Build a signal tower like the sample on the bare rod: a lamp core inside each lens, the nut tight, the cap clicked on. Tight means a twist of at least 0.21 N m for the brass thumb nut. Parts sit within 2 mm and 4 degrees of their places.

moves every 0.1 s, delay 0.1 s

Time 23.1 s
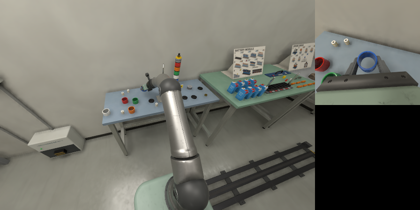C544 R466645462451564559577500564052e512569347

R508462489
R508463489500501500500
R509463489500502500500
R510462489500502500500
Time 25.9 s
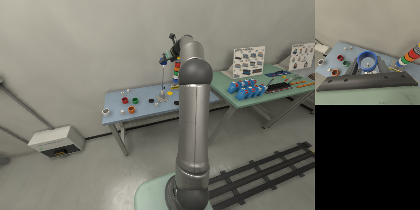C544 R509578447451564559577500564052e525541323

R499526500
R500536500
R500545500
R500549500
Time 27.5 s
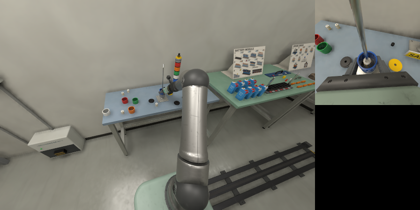C544 R508646447451564559577500564052e534556338

hold
hold
R500500500500499500522
hold
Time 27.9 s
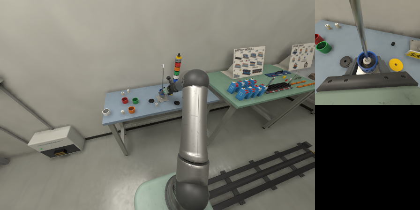C544 R508646447451564559576500565053e534556339

R500500500500500500500
hold
R503499496
R510497488
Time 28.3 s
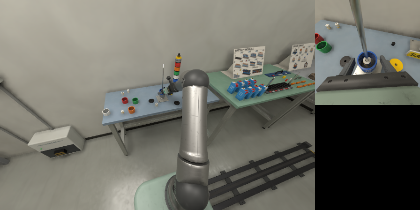C544 R508647446450564558576500565074e534556339

R520497479
R530500472500499500500
R538505470
R544509473
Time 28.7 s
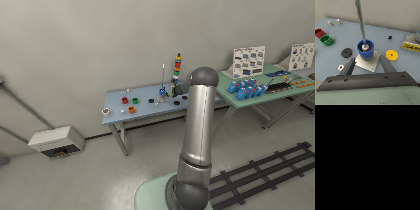C544 R519646437450564558576500565074e539552334

R546510478
R547510483
R541508487
R531505490500501500500
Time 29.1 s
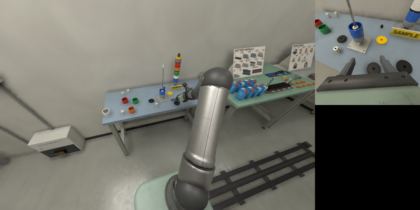C544 R539650427450564558576500565074e548550330

R518503494
R508501498
hold
hold
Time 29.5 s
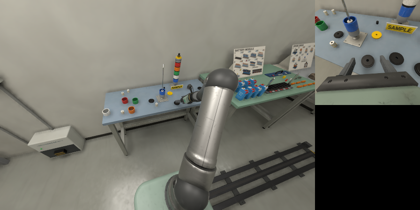C544 R545651425450564559576500565074e552551329

R499500500
hold
R499501500
R498506502e497504505
R496513504
R494519506
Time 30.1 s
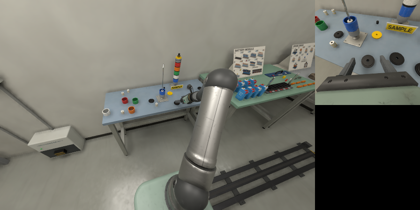C544 R545652425450564559576500565074e552552330

R493522507
R493520506
R495515505
R498507502
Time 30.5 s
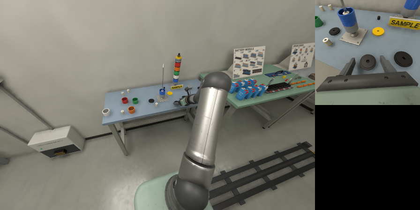C544 R542661428450564558576500565074e552557335

hold
hold
hold
R500500501500500500472
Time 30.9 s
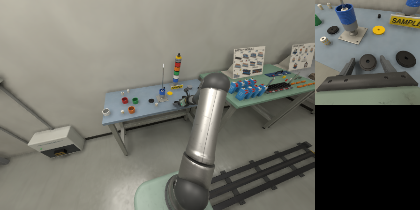C544 R542663429450564559576500565074e553558336

hold
hold
hold
R500499500500500500490
R500489500500500500490
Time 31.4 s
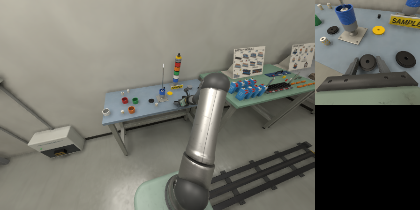C544 R542663429450564559576500565052e552558336

R499478500500500500490
R498468500
R498463501
R498459501
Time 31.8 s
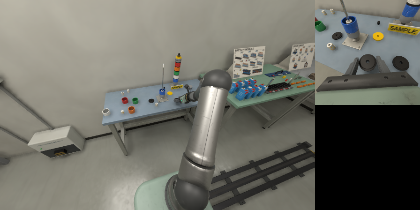C544 R541652429450564559576500565052e550554333

R496459502
R494460503
R494460503501500501500
R493459504
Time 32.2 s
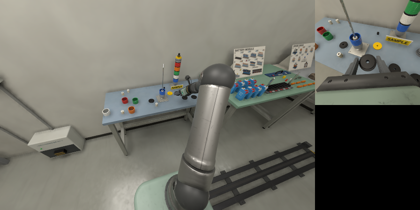C544 R539634430450564559576500565052e545546326

R492458504
R491459505
R491458505501500501500
R490458505
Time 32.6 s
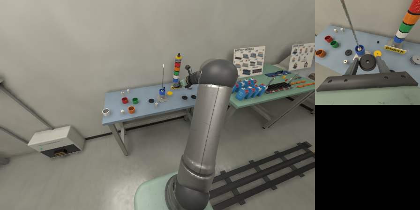C544 R536616432450563559576500565052e541540320

R489458506501500501500
R487458507501500501500
R487457507
R484456507501500501500
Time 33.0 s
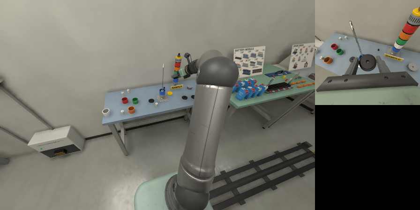C544 R531597434449561560576500565052e537537316

R483457509501501501500
R480458511
R476461513501500500500
R471472515500499499500
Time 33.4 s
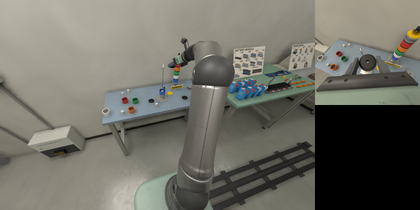C544 R522578439449561561577500564052e533536315

R469484516498500499500
R472497515498500498500
R480505511498499498500
R490505506
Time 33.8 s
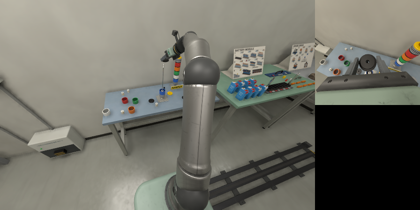C544 R510573445450563559576500565052e529539320

R497502502
hold
hold
R500507501
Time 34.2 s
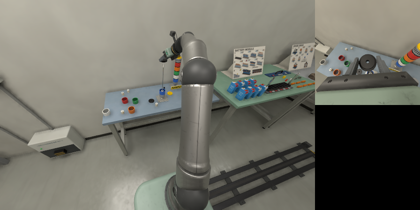C544 R509574446450564558576500565052e528541322

R500514501
R500515501
R500513500
R500518500
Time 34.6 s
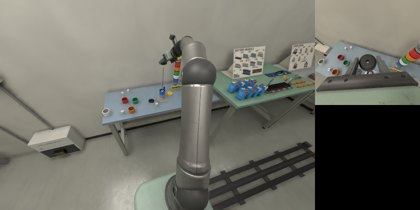C544 R508579446450564558576500565052e528541322

R500529500
R500539500
R500547500
R500550500
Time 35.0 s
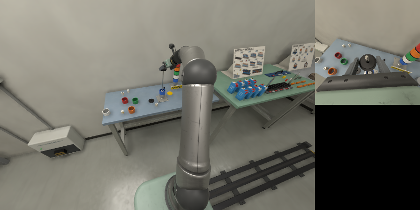C544 R509593446450564558576500565052e528541323

R500551500
R500552500
R500551500
R499551500
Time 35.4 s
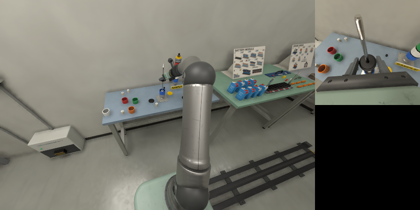C544 R508616446450564558576500565052e531545327

R499548500
R500539500
R500530500
R500520500
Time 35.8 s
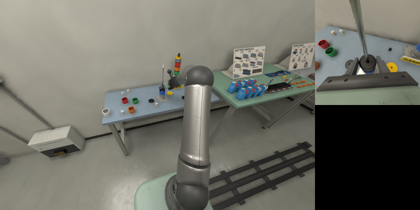C544 R509635446450564558576500565052e534551334

R500512500
hold
R500501500
hold
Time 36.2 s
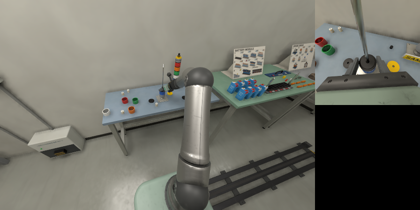C544 R509639446450564559576500565052e536553336

hold
R500501500500500500522
hold
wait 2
R503498496
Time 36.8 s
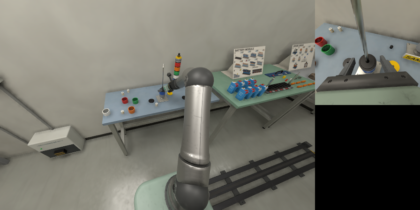C544 R509639446450564559576500565074e536553336

R508496489500501500500
R512497479500502500491
R513501470499502500500
R505507466499502500485
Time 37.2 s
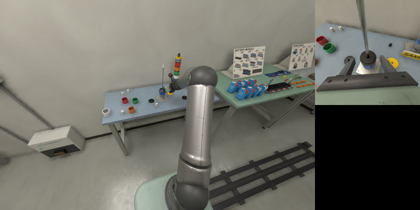C544 R512638441451564559577500564066e537550332

R490515464
R477522465500500500496
R471524469500498500500
R474521475
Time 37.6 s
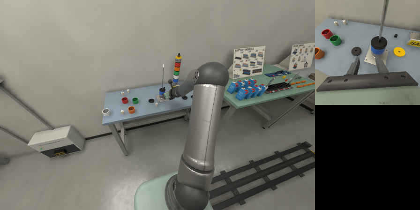C544 R508644426452564560578500562047e540544325

R479515482500498500500
R487509489
hold
R499501499
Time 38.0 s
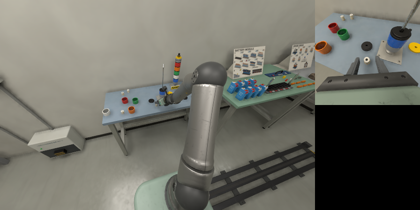C544 R499651418451564559577500564047e538544326

hold
hold
R498506502
R495512504
R493519507
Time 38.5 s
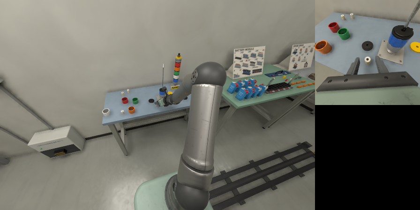C544 R499652418451564559576500564047e538545327

R493521508
R494519507
R496513505
R498507503
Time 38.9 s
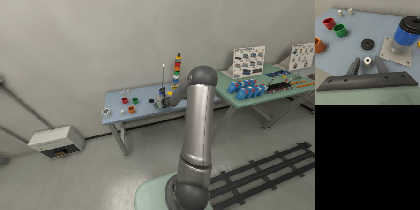C544 R496661421450564559576500565047e537551333

hold
hold
hold
R500500500500500500467
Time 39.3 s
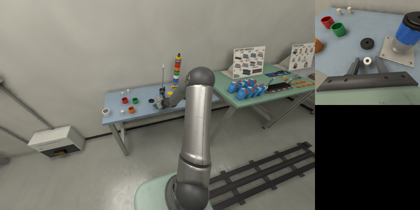C544 R495662422450564559576500564047e536552335

hold
hold
hold
R500495500500500500490
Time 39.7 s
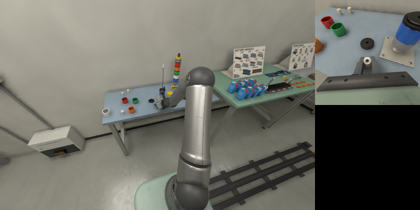C544 R495662422450564559576500565021e536552335

R500485500500500500490
R501474500
R502467501
R503463501
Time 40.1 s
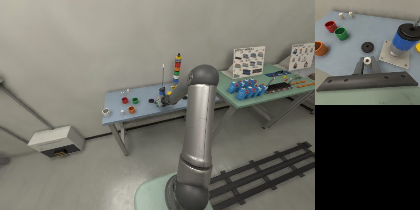C544 R495654422451564559576500564021e537549331

R504462502
R505461502
R506462503
R506462503
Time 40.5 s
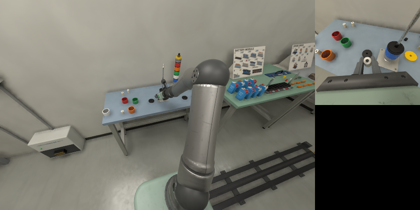C544 R497637422451564559576500564021e537541322

R507461504
R508461505500501500500
R509461506
R509461506
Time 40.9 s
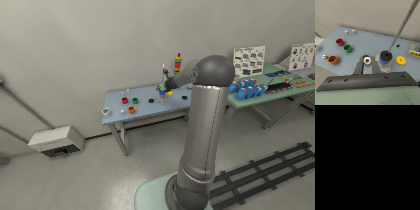C544 R501620424451564559577500564021e533536314

R509461506
R510460507500501501500
R510459508
R511459510
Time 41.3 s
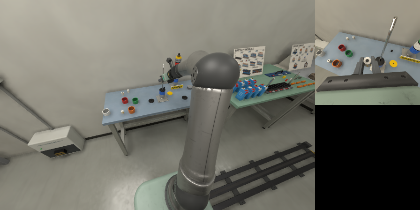C544 R505602427451564560578500563021e531533308

R511459511
R510459513501500500500
R509458517
R506463522
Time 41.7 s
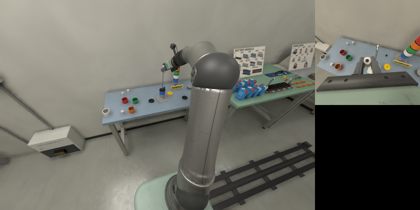C544 R509584432451563560578500563021e531532308

R501471528500499500500
R496482529
R493493524500499500500
R493499515500499500500
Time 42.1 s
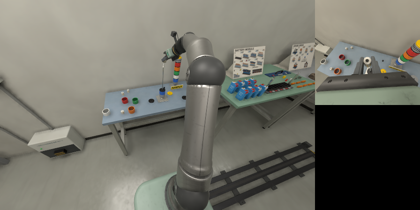C544 R509573444451564559577500564021e530538318

R497501507
hold
R500500500
hold
R500504500
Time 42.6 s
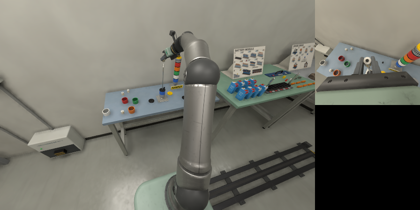C544 R508573447450564559576500565021e530541322

R500510501
R500513501
R500512501
R500514500
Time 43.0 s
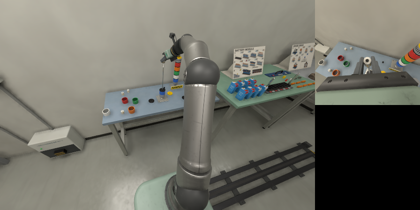C544 R508577447450564559576500565021e530541322

R500521500
R500531500
R500541500
R500548500
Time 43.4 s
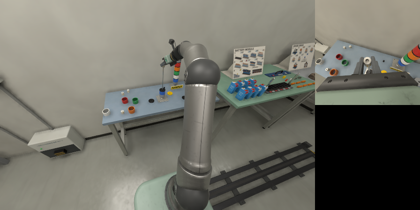C544 R508586447450564559576500565021e531541323

R500549500
R500550500
R500550500
R500549500
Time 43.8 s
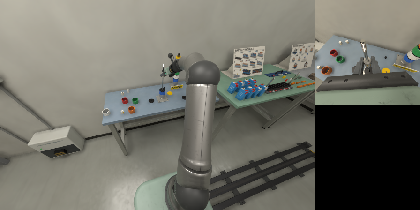C544 R508608447450564559576500565021e533544326

R500549501
R499543500
R500533500
R500522501
